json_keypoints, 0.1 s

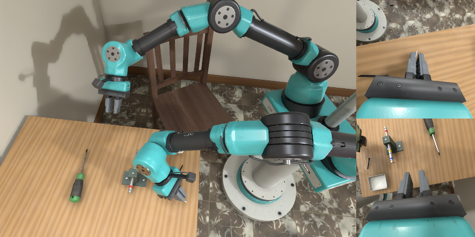R 856 -197 172, 29 62 -73, 91 -42 0, 18. L 692 127 42, -42 51 -75, 69 72 10, 5. Camera 789 298 824, -19 -51 -84, -96 27 5
{"right": {"points": [820.8, -272.0, 259.1, 838.3, -189.1, 172.0, 872.9, -205.3, 171.9]}, "left": {"points": [742.2, 66.1, 132.3, 700.2, 136.0, 43.4, 683.2, 118.3, 40.9]}}

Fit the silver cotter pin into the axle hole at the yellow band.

{"right": {"points": [820.9, -272.0, 259.1, 838.4, -189.1, 172.0, 873.0, -205.3, 171.9]}, "left": {"points": [734.5, 51.9, 138.6, 705.2, 130.1, 51.5, 687.8, 112.1, 45.0]}}
